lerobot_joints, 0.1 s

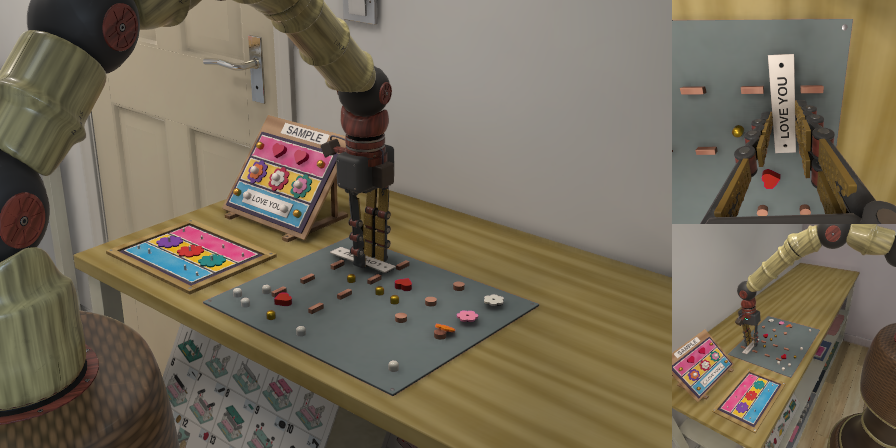R joints -38 46 22 64 0 47 99, 603 449 27, 0 1 -100, 88 48 1, 28. Torso joints 253. Base. Camera 83 -966 716, 29 87 -39, 95 -32 -3
{"j1.pos": -38.0, "j2.pos": 46.3, "j3.pos": 22.3, "j4.pos": 63.8, "j5.pos": 0.2, "j6.pos": 46.8, "j7.pos": 99.3, "grip.pos": 21, "t1.pos": 253.4, "forward.pos": 0.0, "left.pos": 0.0, "turn_left.pos": 0.0}

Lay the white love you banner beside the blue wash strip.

{"j1.pos": -38.0, "j2.pos": 45.3, "j3.pos": 21.9, "j4.pos": 64.1, "j5.pos": 0.2, "j6.pos": 48.0, "j7.pos": 95.4, "grip.pos": 20, "t1.pos": 253.4, "forward.pos": -0.1, "left.pos": -0.1, "turn_left.pos": 0.0}
